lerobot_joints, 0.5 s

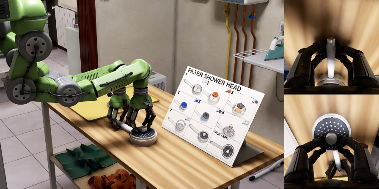R joints 11 -22 86 41 132 132 -53, 482 -279 59, 0 0 -100, -99 11 0, 34, tips 18 -25 147, 18 25 146, -18 25 146, -18 -25 146. L joints -40 28 8 73 126 139 -10, 469 -133 16, 0 0 -100, 100 5 0, 17, tips 19 15 146, 18 -19 146, -18 -18 146, -18 16 146. Torso joints 702. Base. Camera -371 -1481 806, 54 75 -38, 81 -58 0
{"right_j1.pos": 11.3, "right_j2.pos": -22.3, "right_j3.pos": 85.6, "right_j4.pos": 41.3, "right_j5.pos": 131.7, "right_j6.pos": 131.7, "right_j7.pos": -53.3, "right_grip.pos": 27, "right_thumb_x.pos": 18.1, "right_thumb_y.pos": -24.7, "right_thumb_z.pos": 146.6, "right_index_x.pos": 18.4, "right_index_y.pos": 25.0, "right_index_z.pos": 146.4, "right_middle_x.pos": -18.4, "right_middle_y.pos": 24.7, "right_middle_z.pos": 146.2, "right_ring_x.pos": -18.4, "right_ring_y.pos": -24.8, "right_ring_z.pos": 146.4, "left_j1.pos": -40.4, "left_j2.pos": 28.3, "left_j3.pos": 7.6, "left_j4.pos": 72.9, "left_j5.pos": 126.4, "left_j6.pos": 139.4, "left_j7.pos": -10.0, "left_grip.pos": 14, "left_thumb_x.pos": 18.5, "left_thumb_y.pos": 14.7, "left_thumb_z.pos": 146.1, "left_index_x.pos": 18.4, "left_index_y.pos": -18.7, "left_index_z.pos": 146.2, "left_middle_x.pos": -18.4, "left_middle_y.pos": -18.1, "left_middle_z.pos": 146.1, "left_ring_x.pos": -18.4, "left_ring_y.pos": 15.8, "left_ring_z.pos": 145.8, "t1.pos": 702.3, "forward.pos": 0.0, "left.pos": 0.0, "turn_left.pos": 0.0}

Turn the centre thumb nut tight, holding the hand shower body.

{"right_j1.pos": 13.3, "right_j2.pos": -26.6, "right_j3.pos": 85.7, "right_j4.pos": 46.4, "right_j5.pos": 130.8, "right_j6.pos": 133.5, "right_j7.pos": -122.4, "right_grip.pos": 27, "right_thumb_x.pos": 18.1, "right_thumb_y.pos": -25.3, "right_thumb_z.pos": 146.3, "right_index_x.pos": 18.4, "right_index_y.pos": 25.6, "right_index_z.pos": 146.2, "right_middle_x.pos": -18.4, "right_middle_y.pos": 24.8, "right_middle_z.pos": 146.2, "right_ring_x.pos": -18.4, "right_ring_y.pos": -25.1, "right_ring_z.pos": 146.5, "left_j1.pos": -40.4, "left_j2.pos": 27.9, "left_j3.pos": 8.2, "left_j4.pos": 72.5, "left_j5.pos": 127.0, "left_j6.pos": 138.8, "left_j7.pos": -9.5, "left_grip.pos": 2, "left_thumb_x.pos": 18.4, "left_thumb_y.pos": -12.7, "left_thumb_z.pos": 131.6, "left_index_x.pos": 18.4, "left_index_y.pos": 20.8, "left_index_z.pos": 123.5, "left_middle_x.pos": -18.4, "left_middle_y.pos": 20.2, "left_middle_z.pos": 123.7, "left_ring_x.pos": -18.4, "left_ring_y.pos": -18.7, "left_ring_z.pos": 126.2, "t1.pos": 703.9, "forward.pos": 0.0, "left.pos": -0.2, "turn_left.pos": 0.0}
